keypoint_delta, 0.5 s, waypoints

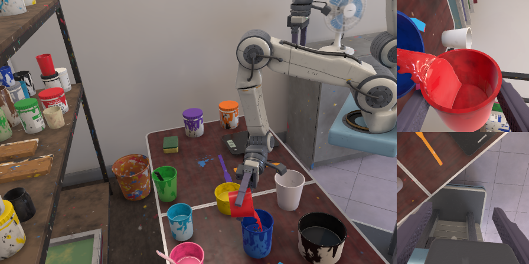R 324 376 1158, 0 100 0, 54 0 84, 80. L 57 629 667, -38 30 -87, -5 -95 -31, 69. Camera 1478, -4 50 87, 100 9 0

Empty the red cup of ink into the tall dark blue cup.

R500500500 L522507498539506489459473504
